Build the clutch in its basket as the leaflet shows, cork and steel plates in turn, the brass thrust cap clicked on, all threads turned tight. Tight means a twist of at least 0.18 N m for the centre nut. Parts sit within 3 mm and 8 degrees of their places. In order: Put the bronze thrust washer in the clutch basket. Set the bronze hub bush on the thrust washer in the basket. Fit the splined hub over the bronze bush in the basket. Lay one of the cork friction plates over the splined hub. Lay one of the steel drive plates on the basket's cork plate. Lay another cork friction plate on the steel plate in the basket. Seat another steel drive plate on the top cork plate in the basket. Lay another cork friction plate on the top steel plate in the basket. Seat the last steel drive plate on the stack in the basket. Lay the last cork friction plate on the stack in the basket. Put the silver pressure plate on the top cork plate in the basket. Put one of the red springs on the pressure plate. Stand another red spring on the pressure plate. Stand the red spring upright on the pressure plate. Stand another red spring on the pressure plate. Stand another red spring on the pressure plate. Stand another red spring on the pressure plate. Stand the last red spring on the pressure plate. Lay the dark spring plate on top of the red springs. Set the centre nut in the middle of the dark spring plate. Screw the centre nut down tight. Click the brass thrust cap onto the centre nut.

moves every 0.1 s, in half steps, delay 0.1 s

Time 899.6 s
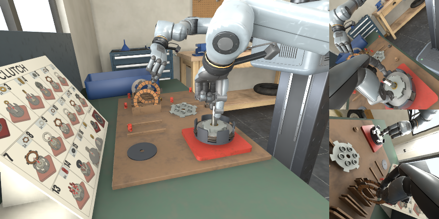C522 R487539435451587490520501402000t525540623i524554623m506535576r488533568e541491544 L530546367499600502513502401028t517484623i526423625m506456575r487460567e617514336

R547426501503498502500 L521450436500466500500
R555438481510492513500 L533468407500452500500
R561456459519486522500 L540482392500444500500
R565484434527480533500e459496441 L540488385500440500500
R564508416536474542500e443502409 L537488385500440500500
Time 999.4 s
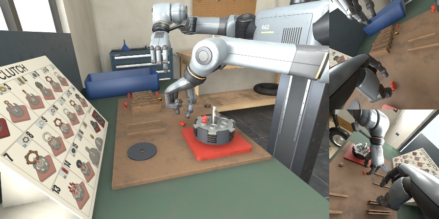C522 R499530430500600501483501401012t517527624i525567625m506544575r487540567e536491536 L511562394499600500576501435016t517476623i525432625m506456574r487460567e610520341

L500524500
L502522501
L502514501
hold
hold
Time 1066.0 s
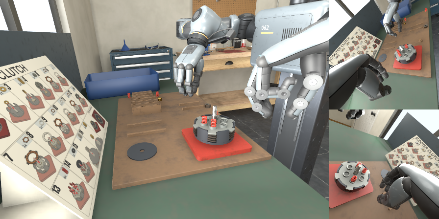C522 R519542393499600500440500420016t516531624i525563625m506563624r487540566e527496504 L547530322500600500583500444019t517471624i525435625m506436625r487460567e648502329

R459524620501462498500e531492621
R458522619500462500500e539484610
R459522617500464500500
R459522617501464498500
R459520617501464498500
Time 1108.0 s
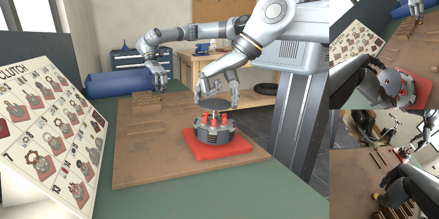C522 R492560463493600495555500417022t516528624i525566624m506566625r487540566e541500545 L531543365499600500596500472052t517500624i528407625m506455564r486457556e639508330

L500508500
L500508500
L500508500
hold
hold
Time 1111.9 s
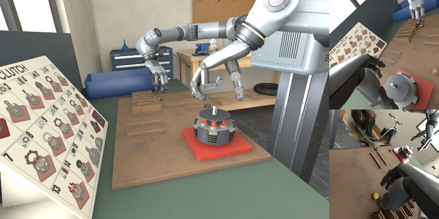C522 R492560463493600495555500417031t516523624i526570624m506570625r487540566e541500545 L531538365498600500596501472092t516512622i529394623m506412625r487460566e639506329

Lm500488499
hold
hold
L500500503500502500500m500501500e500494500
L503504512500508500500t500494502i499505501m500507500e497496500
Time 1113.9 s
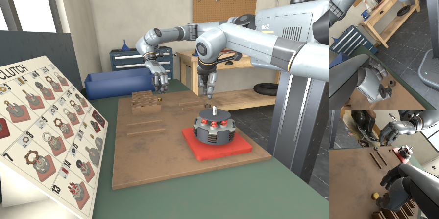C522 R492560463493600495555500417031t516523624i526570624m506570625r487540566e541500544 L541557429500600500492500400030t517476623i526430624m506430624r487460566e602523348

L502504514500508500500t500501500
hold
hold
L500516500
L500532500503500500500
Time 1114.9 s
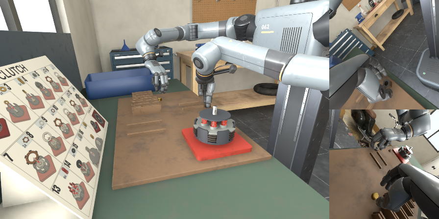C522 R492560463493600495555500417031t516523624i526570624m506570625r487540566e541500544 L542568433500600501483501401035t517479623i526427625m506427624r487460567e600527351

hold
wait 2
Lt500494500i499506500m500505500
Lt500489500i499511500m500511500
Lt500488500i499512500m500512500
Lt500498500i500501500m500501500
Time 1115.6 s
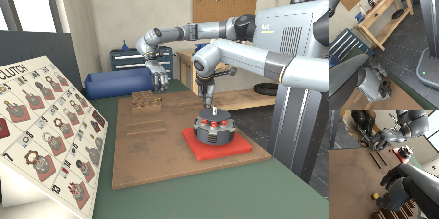C522 R492560463493600495555500417031t516523624i526570624m506570625r487540566e541500544 L542570433500600501483501401026t517474624i525433625m506432625r487460567e601528352

Lt501496499i500501499m500500499r500500498
Lt501490497i500503498m500502498r500500497
Lt501489497i500506498m500504498r500500497
Lt501489497i499507498m500506498r500500497
L501484498r500500497e496488495
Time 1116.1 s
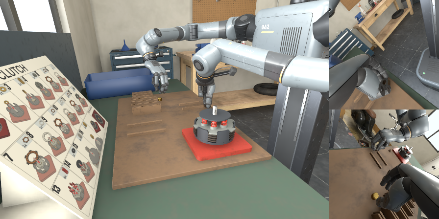C522 R492560463493600495555500417031t516523624i526570624m506570625r487540566e541500544 L542570433500600501483501401017t517469623i525436624m506435624r487460564e601528352

L501460498r500500497e493478492
L498434489495490496500r500500497
L492414471487476490500r500500497
L490404454479464484500
L486400442475454481500r500499498
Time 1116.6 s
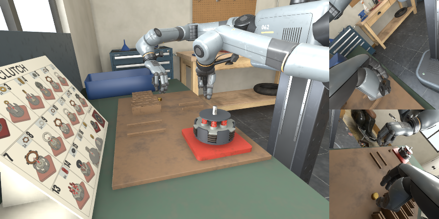C522 R492560463493600495555500417031t516523624i526570624m506570625r487540566e541500544 L541557430503600497492497400016t517469623i525437624m506436624r487460560e599521349

L484416438472442481500
L485442441472430484500
L487470445471424488500r500499499
L489490449472422491500e516458482
L488498453473422492500
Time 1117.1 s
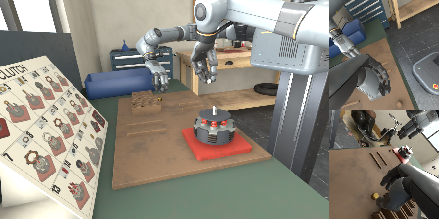C522 R492560463493600495555500417031t516523624i526570624m506570625r487540566e541500545 L538538414526595481543471415016t517469623i525437624m506436624r487458557e600505344

L488500453473422492500
L490500450474420495500
L488500446474420501500
L490500440480420510500
L491498436486422522500
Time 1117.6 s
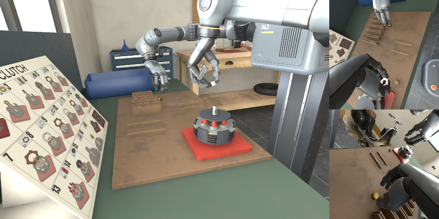C522 R492560463493600495555500417031t516523624i526570624m506570625r487540566e541500544 L536537400545588486584453474016t517469623i525437624m506436624r487458557e603498342

L494498432488422529500
L495498431489424532500e545492477
L494500432487424530500e536490482
L492498434486424532500
L493498437487428530500
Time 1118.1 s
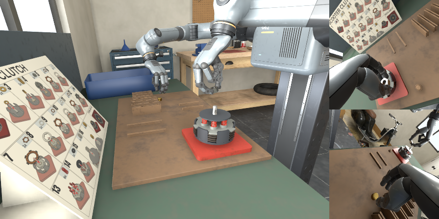C522 R492560462493600495555500417031t516523624i526570624m506570625r487540566e541500544 L534537382526596502586476545016t517469623i525437624m506436624r487458557e614495335

L495500444489434527500
L495500454492444524500
L497500465494456518500
L498506476494472511500
L498516489496486505500
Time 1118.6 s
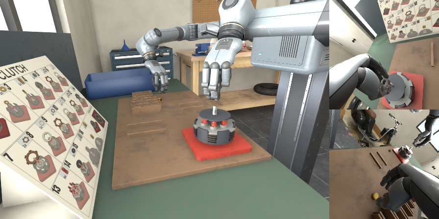C522 R492560462493600495555500417031t516523624i526570624m506570625r487540566e541500544 L532537368501600501551498586016t517469623i525437624m506436624r487458557e617497334

L500516497499494502500
L500510500
L500502500
hold
hold
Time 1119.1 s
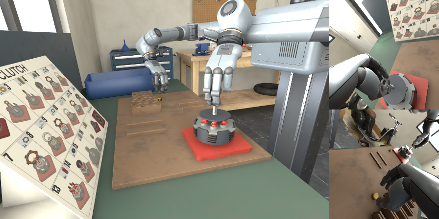C522 R492560463493600495555500417031t516523624i526570624m506570625r487540566e541500544 L531540367499600500545500589016t517469623i525437624m506436624r487458557e616498334

hold
L500498500500502500500
L500500503500508500500
L501502506500512497500t500490497i500505499r500499499
L502504504500510497500
L500506503501506498500
L500510500
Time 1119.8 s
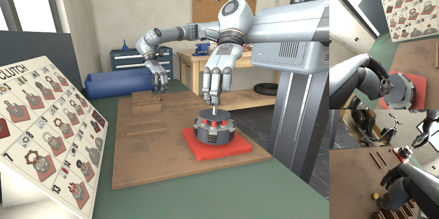C522 R492560463493600495555500417031t516523624i526570624m506570625r487540566e541500544 L531540367501600500551500586016t517469623i525437624m506436624r486457556e617498334

L500510500
L500510500
L502512501e498496499
L502512501
L500510500
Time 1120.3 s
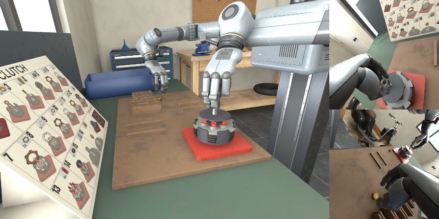C522 R492560463493600495555500417031t516523624i526570624m506570625r487540566e541500544 L531543367501600500551499586016t516469623i525437624m506436624r486457556e618499334

L500510500
L500512500
L500512500
L500510500
hold
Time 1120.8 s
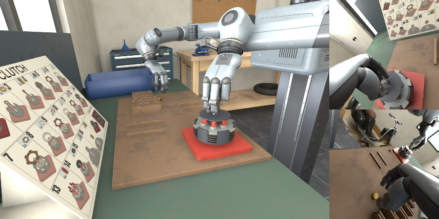C522 R492560463493600495555500417031t516523624i526570624m506570625r487540566e541500545 L531546367501600500551499586016t516469623i525437624m506436624r486457556e618500334

L500500500
hold
hold
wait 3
L501500498500542500500t501487496i500505498m500507497r500500501
L503500500500582500500t502480493i499509497m500510496
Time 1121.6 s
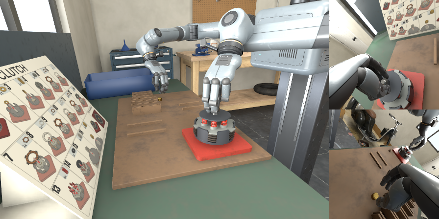C522 R492560463493600495555500417031t516523624i526570624m506570625r487540566e541500545 L531546367501600500551500586016t516469623i525438624m506436624r486457556e618500334

L505500496500598500500m500510496
L505500496500600500500t502480493m500511496
L504500495500600500500e566466492
L502500494502600501500
L502500494502594501500
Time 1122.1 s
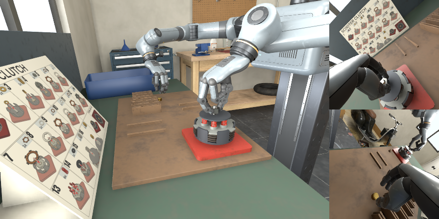C522 R492560463493600495555500417031t516523624i526570624m506570625r487540566e541500545 L532546368501600499598499518013t517467623i525439624m506436624r486457557e637494329

L502500494502590501500
L500500493500586500500
L498500493500586500500
L498500493501590498500
L498500493501596498500
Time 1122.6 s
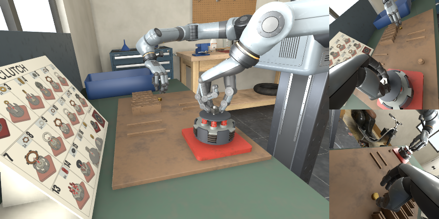C522 R492560463493600495555500417031t516523624i526570624m506570625r487540566e541500545 L532546367499600499579500439013t518467623i525439624m506436624r486457557e637492330

L498500493501598498500t499481493i499509497
L496500495500600500500
L498500496500582500500e426514524
L497498498501544498500
hold
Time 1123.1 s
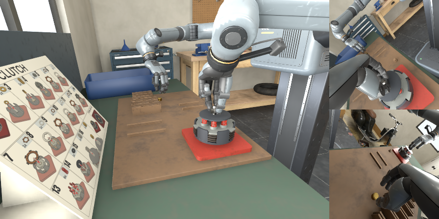C522 R492560463493600495555500417031t516523624i526570624m506570625r487540566e541500545 L532547366498600500506500400013t518467622i525439624m506436624r486457557e618499334

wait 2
Lt499490497i500505499m500507498
Lt500499500i500501500m500501500
Lt500501500i500499500m500499500
Lt500501500i500498500m500498500
Lt500502500i500498500m500498500
L498500499t500502500i500498500m500498500
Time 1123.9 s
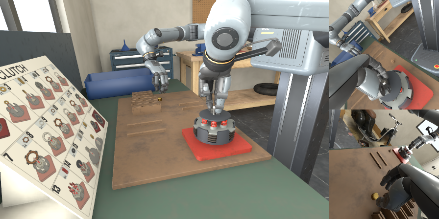C522 R492560463493600495555500417031t516523624i526570624m506570625r487540566e541500545 L532546366499600500501500400017t518469623i525437624m506434625r486457557e616499334

Lt499510500i501492500m500493500r500501503
Lt499515501i502484500m500487500r500502506
Lt499518501i502480500m500483500r500502507
Lt500519500i502482500m500482500r500502506
Lt500517500i501485500m500484500r500501504
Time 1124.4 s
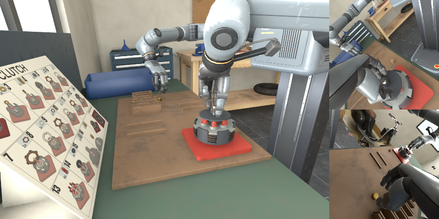C522 R492560463493600495555500417031t516523624i526570624m506570625r487540566e541500545 L532546366499600500501500400046t517483624i527421625m506421625r487459562e616499334

Lm500490500
Lm500496500
Li500499500
Lt500501500
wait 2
L501504526
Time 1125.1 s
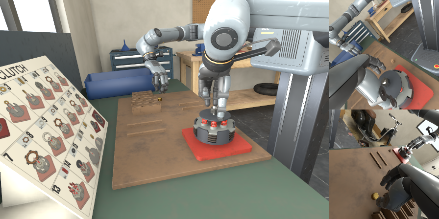C522 R492560463493600495555500417031t516523624i526570624m506570625r487540566e541500545 L532546366499600500501500400078t517501624i528406625m506406625r487460566e616499334

L496506548500498500500
L478504549500490500500
L463500539500482500500
L471498535500478500500
L489498537502478501500
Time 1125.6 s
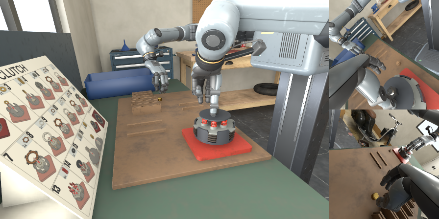C522 R492560463493600495555500417031t516523624i526570624m506570625r487540566e541500545 L528547375500600500508500400079t516501624i528406625m506406625r487460566e613500336

L509498534500478503500t501497500
L523498525500476503500
L531500506500476500500t506496501e546486480
L531500483500474500500t508501501e549482479
L517500465500474500500t506504500e539486485
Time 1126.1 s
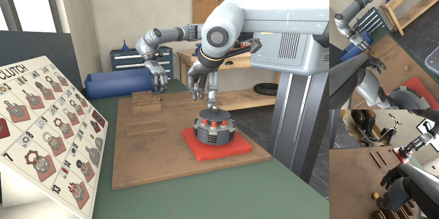C522 R492560463494600495555499417031t516523624i526570624m506570625r487540566e541500545 L528547383499600500528500404073t514496624i528406625m506406625r487460566e618499334

L501502456500476500500t503507499e527492491
L481502458500476500500t500508499e511498496
L464502468500476500500t497508499e492500501
L457500487500478500500t495506499e482502507
L456498505502478501500t494501499e475500506
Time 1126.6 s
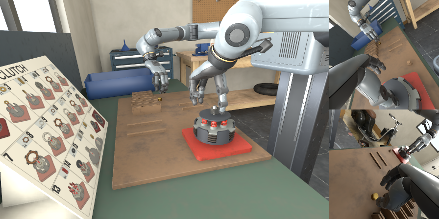C522 R492560462493600495556500417031t516523624i526570624m506570625r487540566e541500544 L527547374499600500549500413080t523503623i528406625m506406625r487460566e623497332

L469498521502478501500t495497500
L486498532499476502500t497496501
L505498534499476502500t500495501
L521500526500476500500t504494501
L534500505501476498500t509496501
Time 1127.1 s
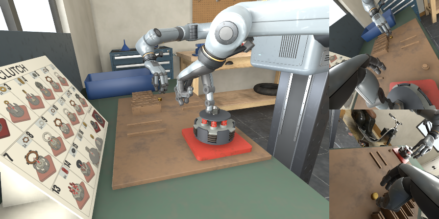C522 R492560462494600495555500417031t516523624i526570624m506570625r487540566e541500544 L520547377499600500566501425080t508503622i528406625m506406625r487460566e621496333

L538502486500476500500
L527502465500474500500t507506500
L509504452500474500500t503510500
R498500496 L488502450500476500500t500510499
L470500460500478500500t496508499
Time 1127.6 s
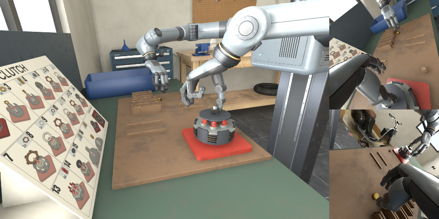C522 R492560463493600495555500417031t516523624i526570624m506570625r487540566e541500545 L526547374499600500581501441074t523496624i528406625m506406625r487460566e630494331

R499502502 L459500481500478500500t495504499
L459500501500478500500t494499500
L473500519500478500500t497497501
L487498530499476502500t499495501e484496505
R500498503 L506498532499476502500t503493501e503492500
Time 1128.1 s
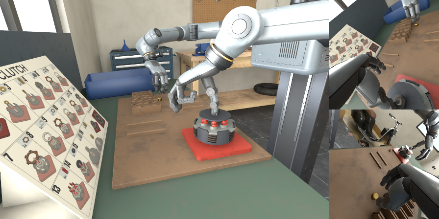C522 R492560462493600495556500417031t516523624i526570624m506570625r487540566e541500544 L518547369499600500592501460085t513507622i528406625m506406625r487460566e625495332

L524500528500476500500t508493502
L536500515501476498500t511495502
L542500501503474500500t516498503
L537502488503472500500t520504502
L525504477501472498500t521512501
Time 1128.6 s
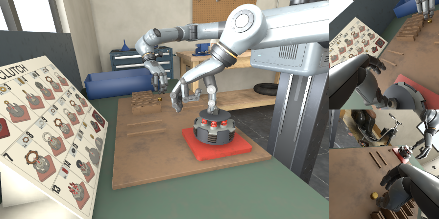C522 R491560462494600495556500417031t516523624i526570624m506570625r487540566e541501545 L520546370498600499598501478065t501488622i528406625m506406625r487460566e629493331

R504498501 L507506470501472498500t522519501
L491506476501472498500t519521499
L474504491501472498500t518516498
L468502506500474500500t513509498
L474500521502474501500
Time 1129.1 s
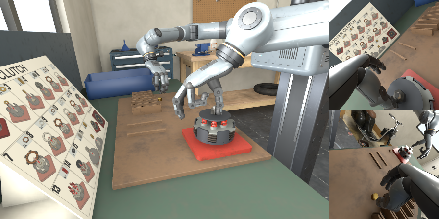C522 R492560462493600495555500417031t516523624i526570624m506570625r487540566e541501544 L520547362500600499600500501083t520506623i528406625m506406625r487460566e630494331

L488498536502474501500t511496501
R500500507 L503498545502474501500t513494501
L520498546502474501500t516494501
R500500510 L533498535502472501500t522494502
R500500510 L537500518502470501500t524494502
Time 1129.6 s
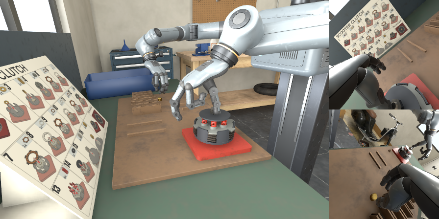C522 R492560461493600496556500417031t516523624i526570624m506570625r487540566e541501544 L519547363500600499598501521083t508505622i528406625m506406625r487460566e627496331

L527498498502470501500t523494502e514490498
L513500467498470499500t505493501
R498502493 L499502452501472498500t492499500
R501500488 L488504453501474498500t493501500
R502498491 L475502461498474499500t489497501
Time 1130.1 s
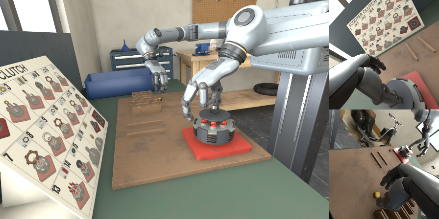C522 R492560464494600495555499416031t516523624i526570624m506570625r487540566e542501545 L524547362499600501590500543082t533504623i528406625m506406625r487460566e629494331

R498500493 L463500467497478500500t487490502
R496502492 L466500472497486500500t486483503
L482502474t483479503
R501500496 Lt482482502
Lt486492500
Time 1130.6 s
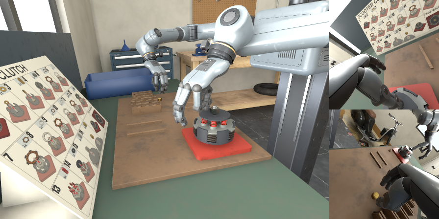C522 R492560463494600495555499417031t516523624i526570624m506570625r487540566e541501544 L517547357500600500581500558079t524501624i528406625m506406625r487460566e622496332

L502498504t498503500
R500502507 L496498509t502506500
R497502508 L494500508500502500500t504506500
hold
L499498512
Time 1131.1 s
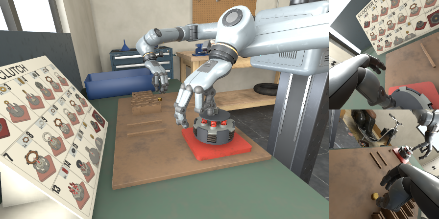C522 R492560463494600495556500417031t516523624i526570624m506570625r487540566e541501544 L518547356500600500582500557076t516499624i528406625m506406625r487460566e623496332

L494498531
L497498543
L514500541
L532500527t501505499
R502498497 L540500507t500502500
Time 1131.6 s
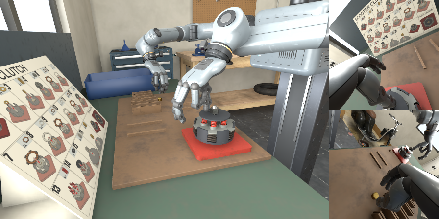C522 R492560463494600495555500417031t516523624i526570624m506570625r487540566e541501545 L518547364500600500582500557077t516499624i528406625m506406625r487460566e620497333

L536500489
L525500474
L510500467t500499500
L491500466t500497500e510488497
L475500473t500496500e492496501
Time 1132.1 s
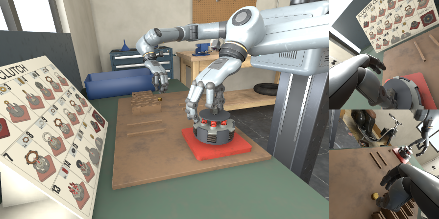C522 R492560463493600495555500417031t516523624i526570624m506570625r487540566e541501545 L526547361499600500582501557081t517504624i528406625m506406625r487460566e627496331

L462500487t500492501e476504505
L460500507t503490501
L465498529500500500500t506490502
L485498543t509493501
R501500506 L506500548t509501501
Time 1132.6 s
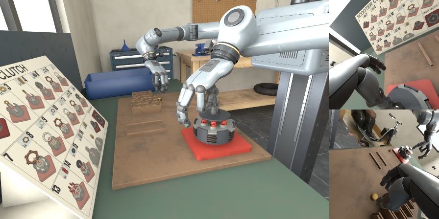C522 R492560462493600495556500417031t516523624i526570624m506570625r487540566e541500544 L519547358500600500583500556072t511495623i528406625m506406625r487460566e622496332

L526500532t505505500
R504498498 L536500509t500505500
L534500488t498505500
L523500473t497504500
L508500466
